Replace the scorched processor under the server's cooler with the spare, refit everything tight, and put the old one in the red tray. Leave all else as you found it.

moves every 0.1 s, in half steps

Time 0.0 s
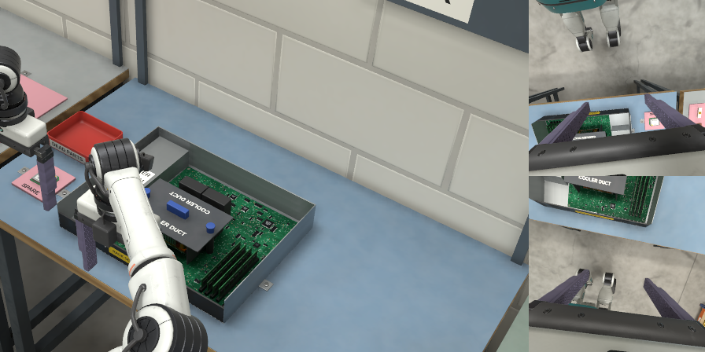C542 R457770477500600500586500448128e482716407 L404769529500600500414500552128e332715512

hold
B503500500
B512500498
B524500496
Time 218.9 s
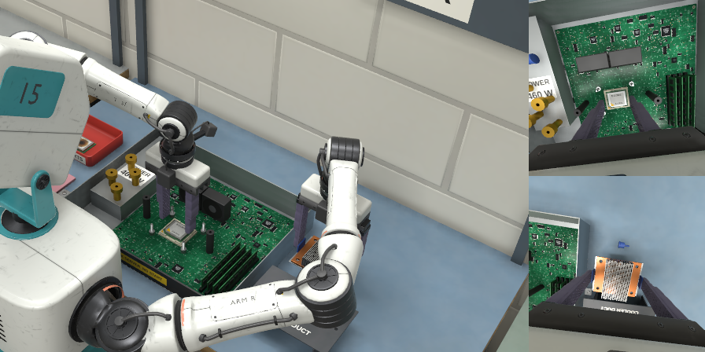C542 R549805531499600500583501444113e538746457 L474811556500600500582500442058e402726574

R480430505 L495434505500574500500
R450446516 L480434513500588500500
R423472526e488476522 L462448525500590500500
R412488529e487476526 L449468537500590500500
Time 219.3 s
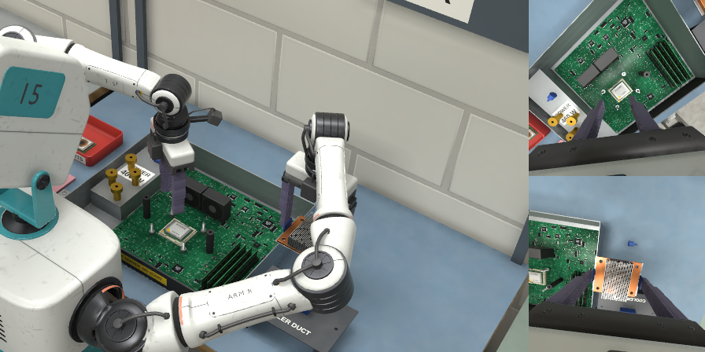C542 R539794534500600500583500444113e536741461 L469798560500600500533500405058e396725577

R410494530 L442488543500590500500
R410496530 L437498544500590500500
R410498530 L437500544500590502500e438522532
R408496530 L437500544501590502500e440522526
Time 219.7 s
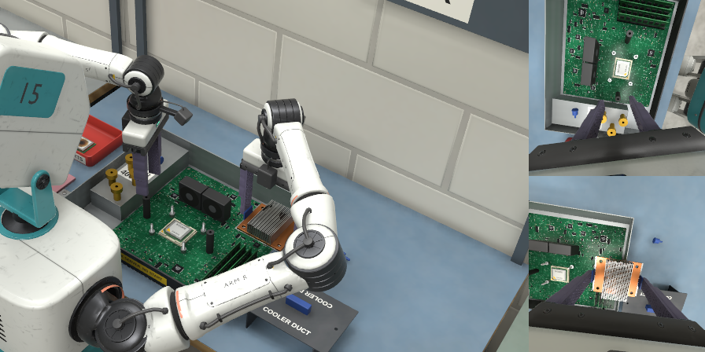C542 R518794541500600500583500444113e533738468 L456796569501600500465500406058e382730586

R410496529 L439500544502590500500e440528526
R410496530 L437500546500590502500e441528522
R410496530 L437500546500590502500e440528518
R410496530 L439500544500590500500e439528513
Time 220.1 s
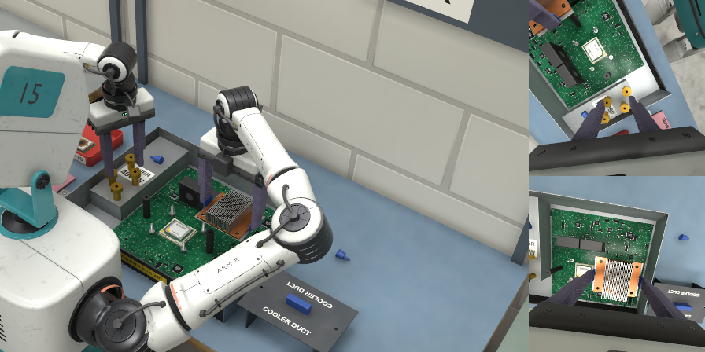C542 R498794548500600500583500444113e528734479 L442796580500600500413500451058e368737591

R410494530 L440500542502590500500
R412496529 L445500537501592502500
R416504528e458488549 L457500530501592502500
R437524521e470498538 L467500523500590502500
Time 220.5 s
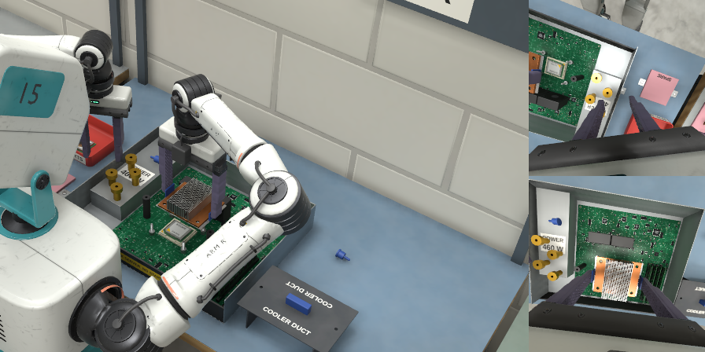C542 R478795555500600500583500444113e519731491 L430796588500600500402500519058e356743593

R464540511e488510524 L477500517500584500500
R486538505e501516513 L489500510500552500500
R498526501e505512503
R502520499e504508501
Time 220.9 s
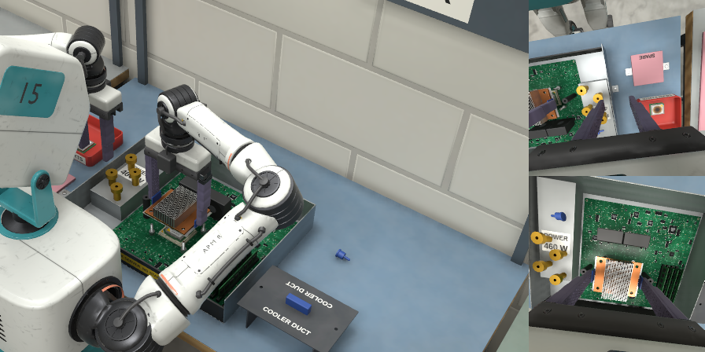C542 R474803557499600500583501444113e517734495 L427796591500600500417501556058e353745593

R500518498e504506501
R500516500e502504500
R500514500
R500508500
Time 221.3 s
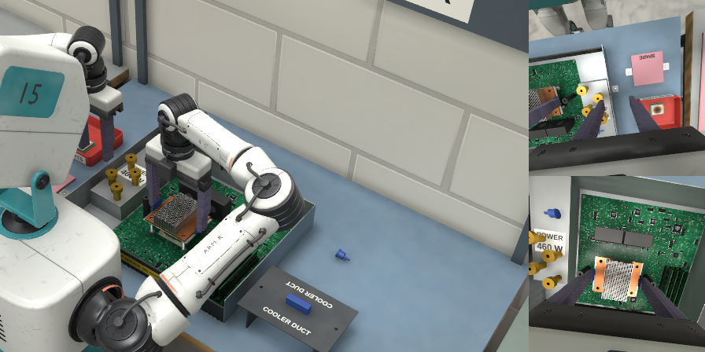C542 R474808557499600500583501445113e518735496 L427796591500600500417500556058e354745593

hold
hold
hold
R500500498
R500504498
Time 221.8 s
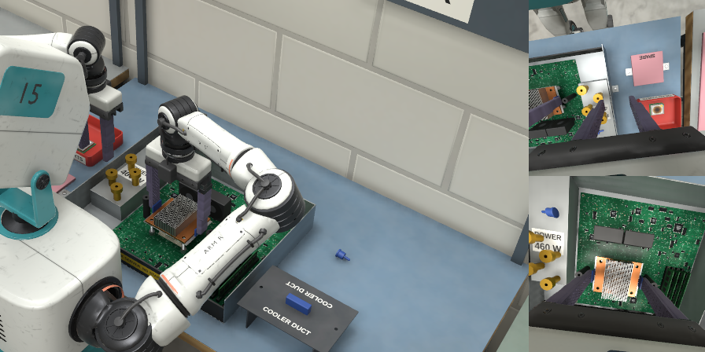C542 R474809557499600500583501445113e518736496 L427796591500600500417500555058e354745593

R500506500
R500506500
R498508500
R498508500
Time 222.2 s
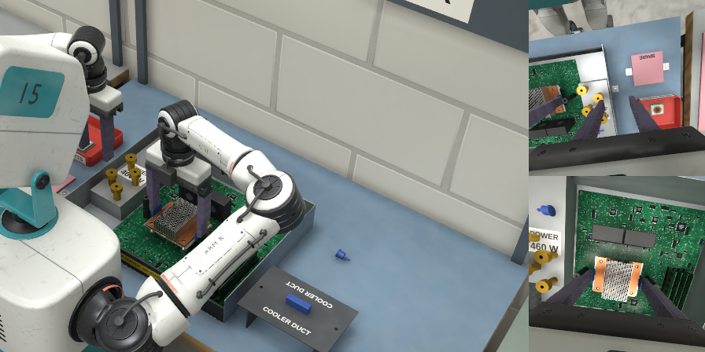C542 R474811557499600500583501445113e518737496 L427796591500600500417500555058e354745593

R500506500
R500506500
R500506500
R500506500
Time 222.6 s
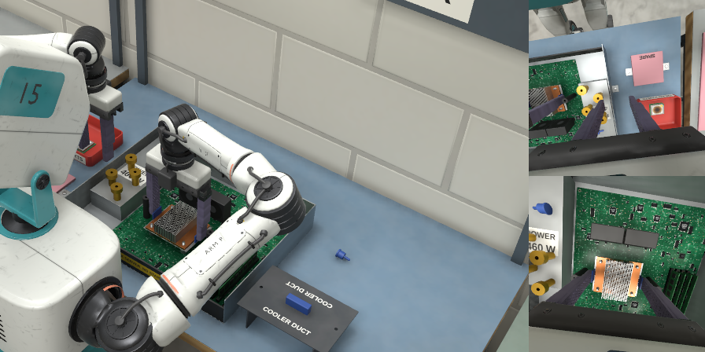C542 R474814557499600500583501445113e519738497 L427796591500600500417500555058e354745593

R500506498
R500506498
hold
hold
R500502500500500500511
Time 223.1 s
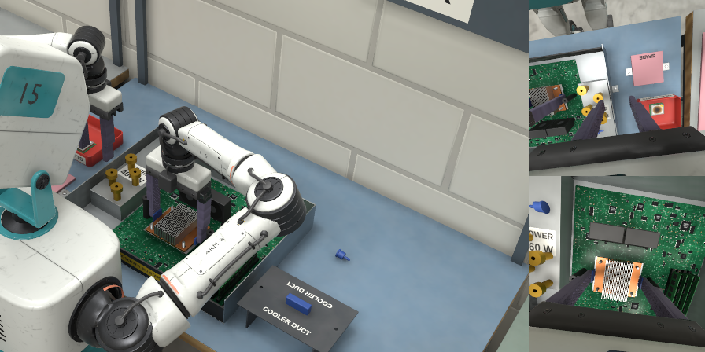C542 R474815557499600500583501445113e519739497 L427796591500600500417500555058e354745593

hold
hold
hold
hold
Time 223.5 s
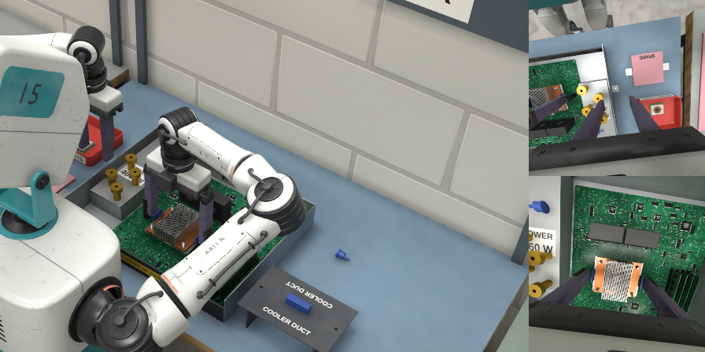C542 R474815557499600500583501445124e519739497 L427796591500600500417500555058e354745593

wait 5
R500502500
hold
hold
hold
R500480500 L500500500500500500476
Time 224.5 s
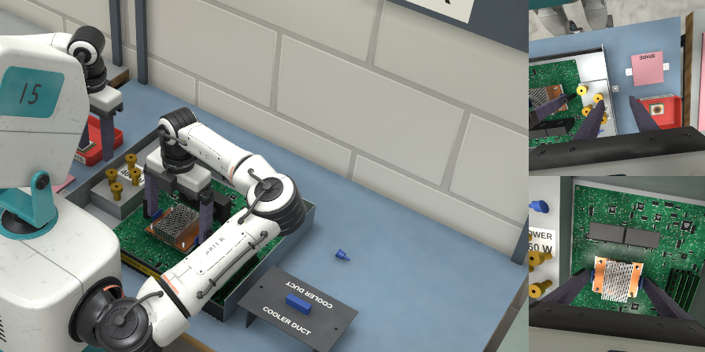C542 R474815557499600500583501445124e519739497 L427796591500600500417500555058e354745593

R500460500
R500452500
R503452497500504500500
R516452486500520500500
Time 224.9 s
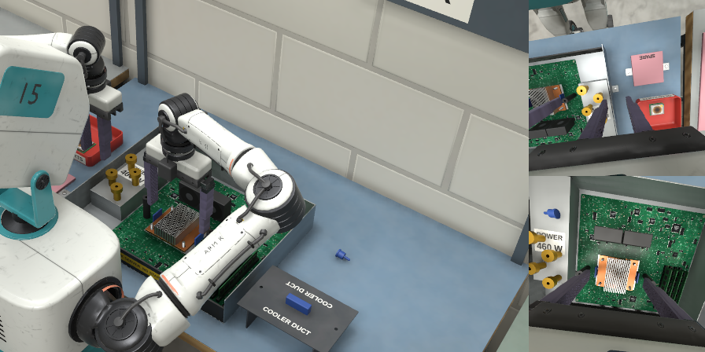C542 R474806556499600500583501444124e518735495 L427796591500600500417500555033e354745593

R532454471500536500500e515470458
R554472450500544500500e531478436
R571490434500546500500e544492418 L500500498502494500500
R579498427498544501500e545502412 L506502491500456500500
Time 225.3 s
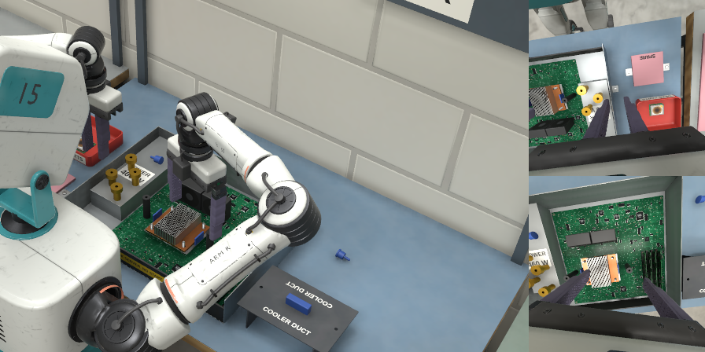C542 R485799546500600501561501421124e525731481 L427796590500600500416500554034e354745593

R578500429498544500500e541506412 L510504484500414500500
R578502429498544500500e536512410 L511504480500398500500
R581500428498544500500e530516409 L514504479500396500500
R579500427498544500500e523520409 L513504481500394500500
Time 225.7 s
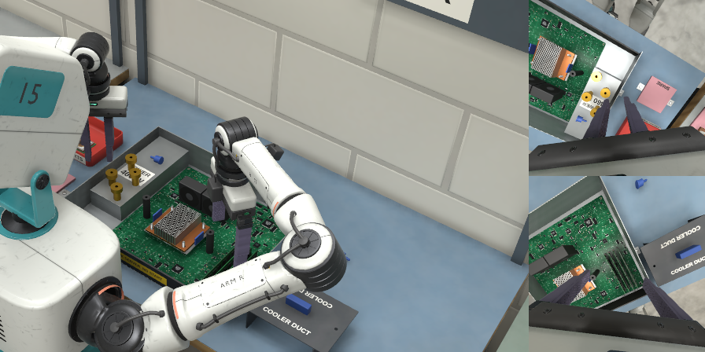C542 R503799530499600501530501405124e533734460 L430797586500600500401500485034e356742592

R578500429498544500500e517524411 L513504481498394500500
R578500429498544500500e512530414 L513504481498394500500
R578500429498544500500e509536418 L515504483500394500500
R576500431498544500500e503534424 L513504481500396500500
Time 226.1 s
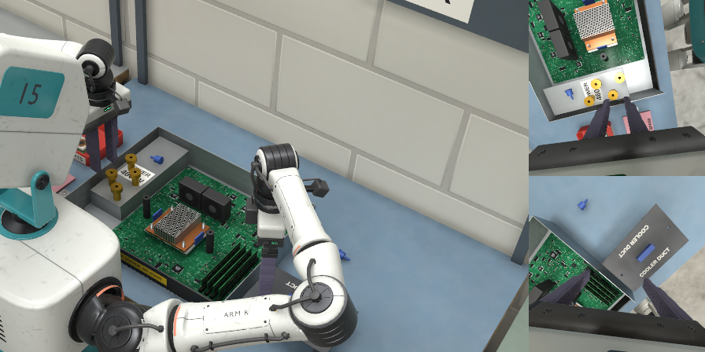C542 R520799514499600501496501400124e536741440 L433798582500600500443500418034e359737591

R570500435499544498500 L513504481500396498500
R556502450499544498500 L513504481500394498500e509474488
R542506463498546500500 L513506481500394500500e512470486
R527512476498544500500 L513504483500394500500e514472487
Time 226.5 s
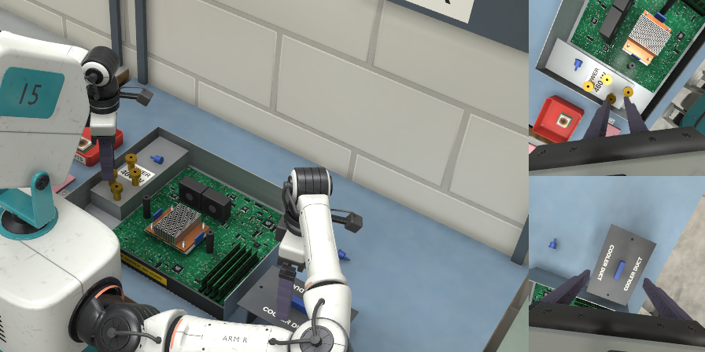C542 R533800502499600501462500408124e536747428 L436799578500600500520500402034e361732589

R513516489499540498500 L513504481498394500500e514474487
R505512495499526498500 L513504481500394500500
L513504483500396500500
L513504481500396498500
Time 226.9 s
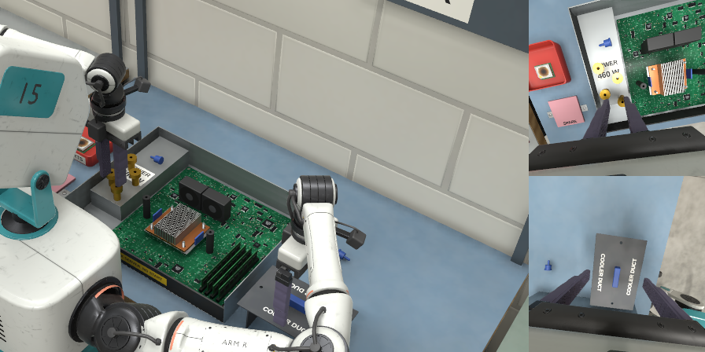C542 R535802500500600500444500417124e535749426 L439800574500600500585500447034e365726585

L511504482500402498500e513470481
L507502489500440500500
L503500497500480500500
hold
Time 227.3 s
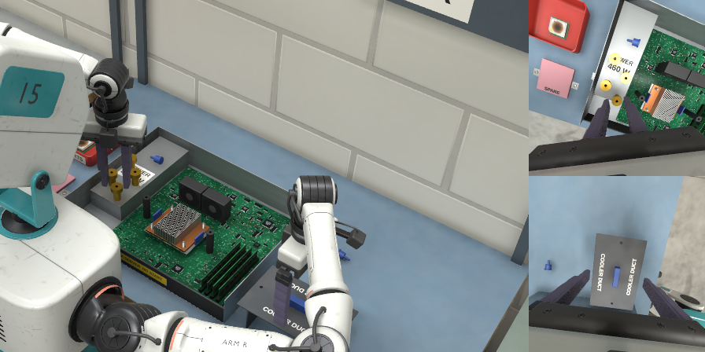C542 R535802500500600500444500417124e536749426 L440801571500600500600500492034e367722583

hold
R500500500500500500460 L500508500
R500500500500500500460 L500516500
R500500500500500500460 L500518500
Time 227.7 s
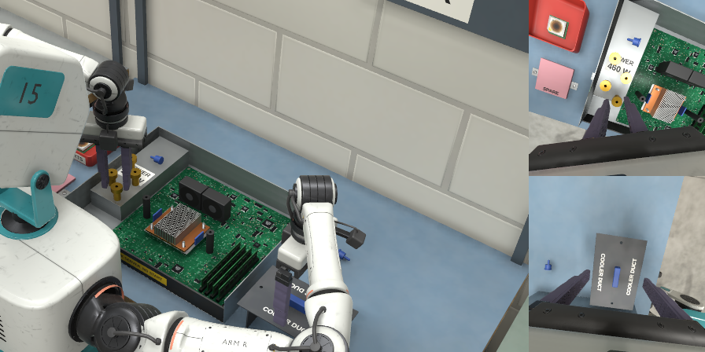C542 R535802500500600500444500417124e536749426 L440802571500600501600500492034e367722583

L500516500
R500500500500500500460 L500510500
R500500500500500500460
R500500500500500500460
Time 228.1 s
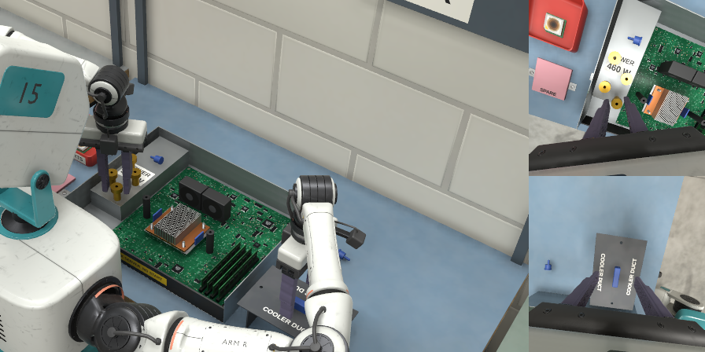C542 R535802500500600500444500417072e536749426 L440804571500600500600500492034e367723584

R500500500500500500463
hold
hold
L500500500498500500466
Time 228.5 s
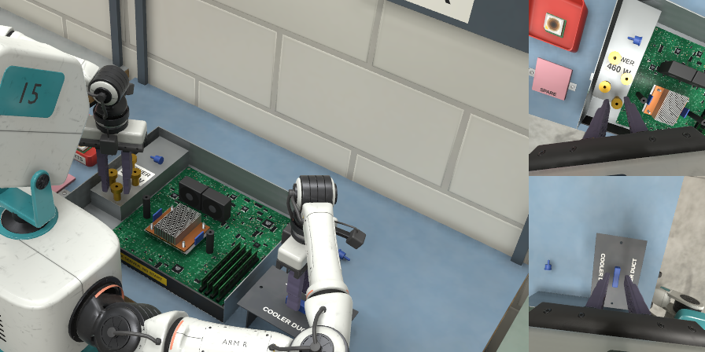C542 R535802500500600500444500417035e536749426 L440804571500600500600500492034e367723584

hold
hold
hold
hold
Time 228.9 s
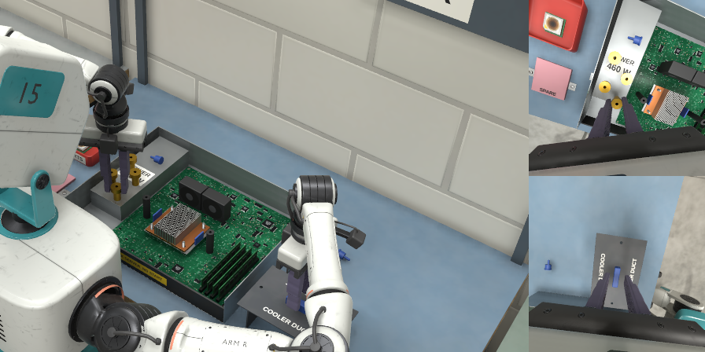C542 R535802500500600500444500417035e536749426 L440804571500600500600500492023e367724584

hold
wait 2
L500490500500484500500
L500480500500470500500
L500476500500466500500
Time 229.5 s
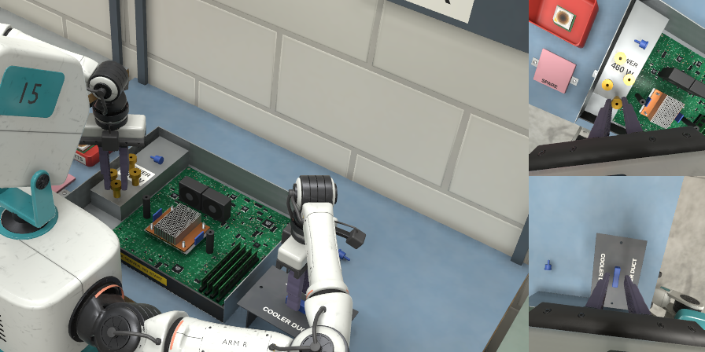C542 R535802500500600500444500417035e536749426 L440802571500600500600500506023e367722583

L503476497500466500500
L523478481500466500500
L547482462500468500500
L565488449500468500500
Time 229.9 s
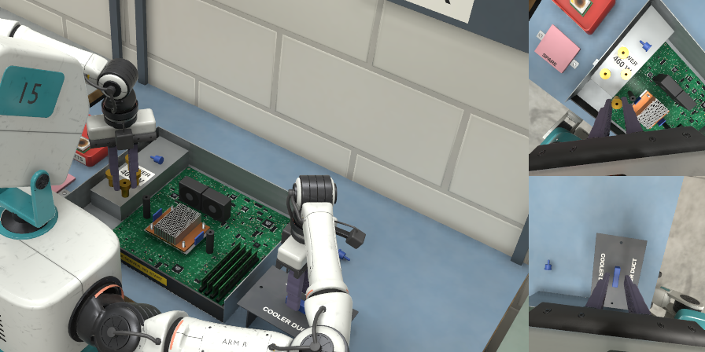C542 R535802500500600500444500417035e535749426 L447797565500600500595500532023e372718579

R500500500 L572496444500466500500e580474461
L564506450500466500500
L549512461500466500500
L526516478500468498500
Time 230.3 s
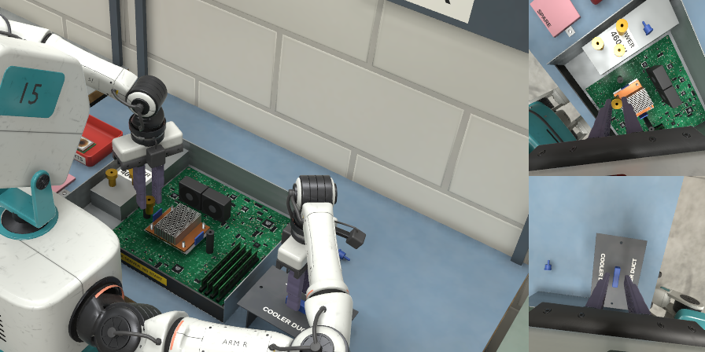C542 R535802500500600500444500417035e536749426 L460799555499600500583500556023e388714571

L508520494499468498500
L500522500498466500500
L500522502500466500500
L500520500500468500500
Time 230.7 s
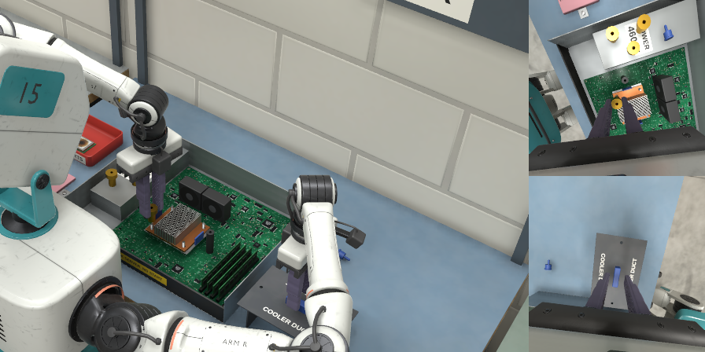C542 R535802500500600500444500417035e536749426 L460804555500600500566500575023e390713570

L498516500500470500500
L500508500500480500500
L500502500
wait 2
L500500500
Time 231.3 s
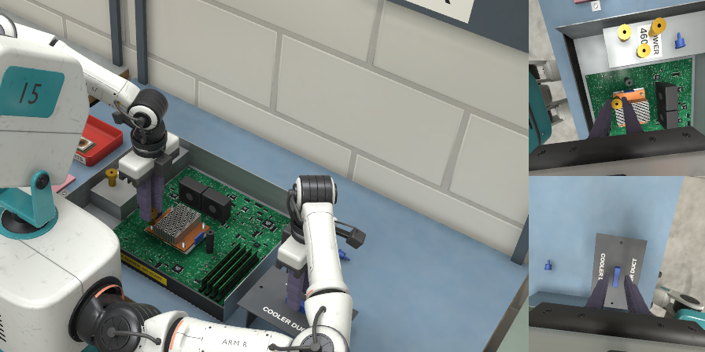C542 R535802500500600500444500417035e536749426 L460806555500600500556500583023e391712568

L500502500500508500500
L500504500500546500500
L500504500500586500500
L500502500500602500500
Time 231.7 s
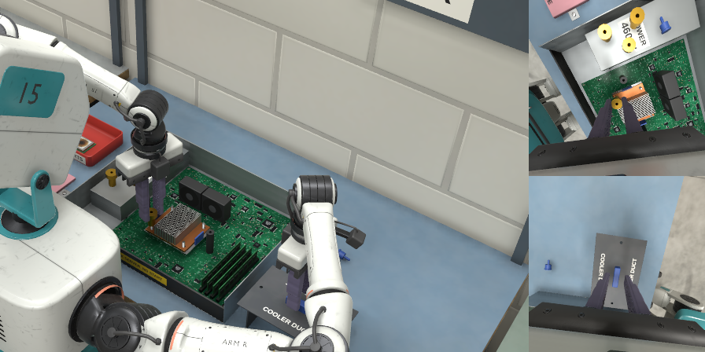C542 R535802500500600500444500417035e536749426 L460806555500600500581500558023e391716572

L500502500500604500500
L500502500500604498500
L500502500500604498500
L500502500500604500500
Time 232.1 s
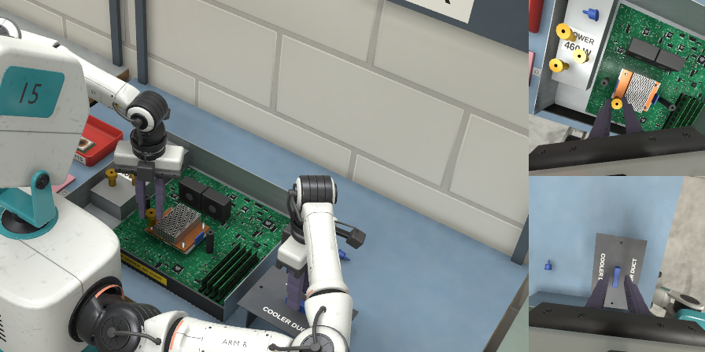C542 R535802500500600500444500417035e536749426 L460807555500600500598500482023e390723579

L500504500500604500500e504526517
L500504500500604500500
L500504500500606500500
R500500500 L500506500500606500500
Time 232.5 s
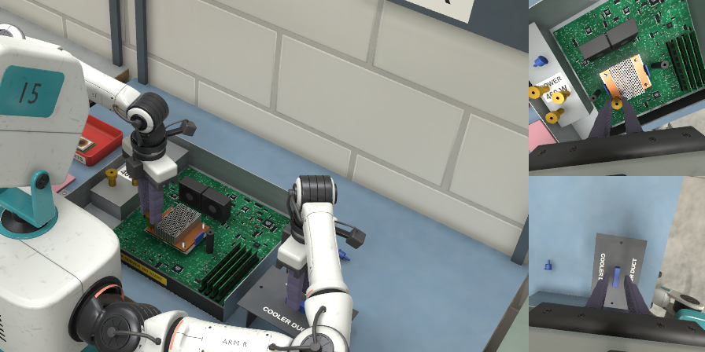C542 R535802500500600500444500417035e536749426 L460808555500600500555500416023e391729583

L500504500500604500500
L500504500500604500500
L500504500500604500500e502522509
L500502500500606500500
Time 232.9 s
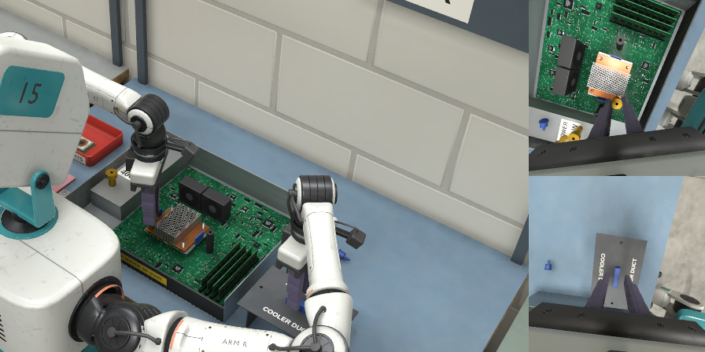C542 R535802500500600500444500417035e536749426 L460809555500600500478500403023e391736586

L500502500500606500500
L500502500500604500500
L500502500500604500500
L500502500500606500500e502518507
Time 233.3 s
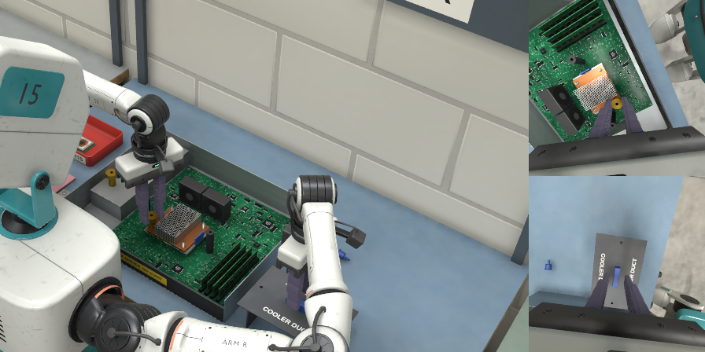C542 R535802500500600500444500417035e536749426 L460809555500600500414500449023e392741588

L500502500500606498500
L500502500500606498500
L500502500500606500500
L500502500500604500500e503516503
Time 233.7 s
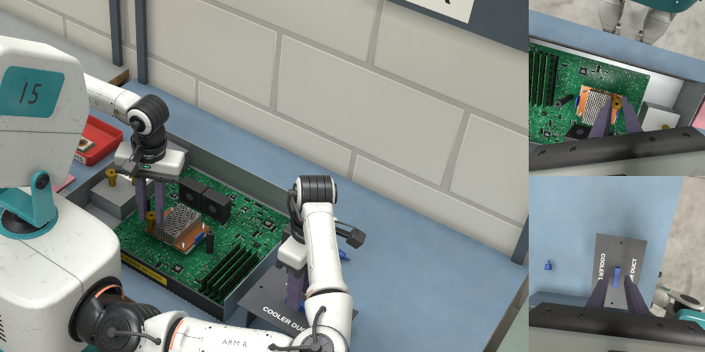C542 R535802500500600500444500417035e536749426 L460809555500600500404500528023e393746589

L500502500500604500500
L500502500500606500500
L500502500500606500500
L500502500500606500500e501510502
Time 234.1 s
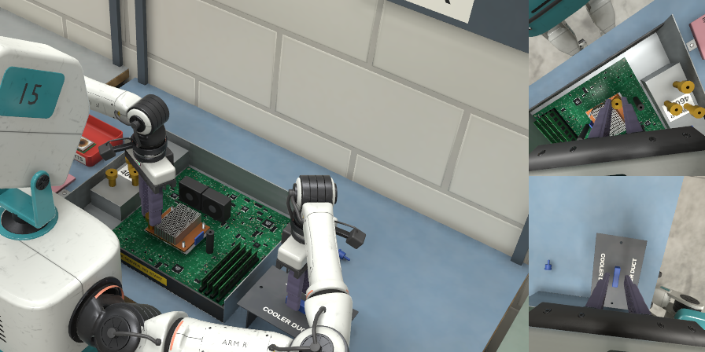C542 R535802500500600500444500417035e535749426 L460809555500600500454500589023e394750590

L500502500500598500500
L500502500500560500500
L500502500500520500500
hold
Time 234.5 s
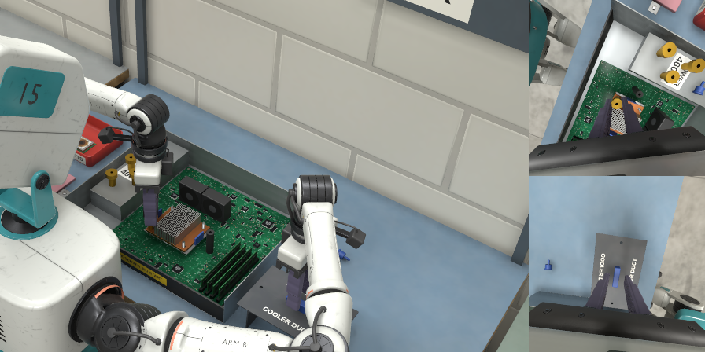C542 R535802500500600500444500417035e536749426 L460809555500600500499500600023e394751590

hold
L500502500500500500511
L500502500500494500500
L500500500500456500500
L500500500500416500500
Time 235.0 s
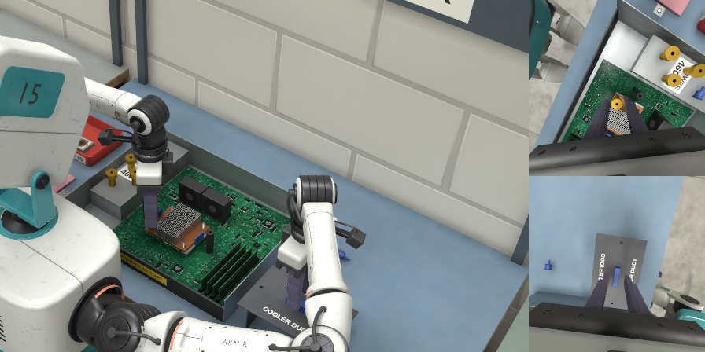C542 R535802500500600500444500417035e536749426 L460809555500600500485500599034e394751590

L500500500500400500500
L500500500500398500500
L500500500500400500500e495480497
L500500500500400500500
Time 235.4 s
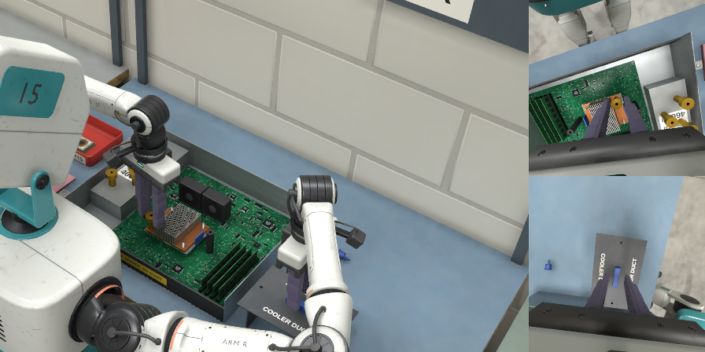C542 R535802500500600500444500417035e536749426 L460809555500600500421500561034e393747589

L500498500500398500500
L500500498500398500500
L500500498500398500500
L500500500500398498500e493476494
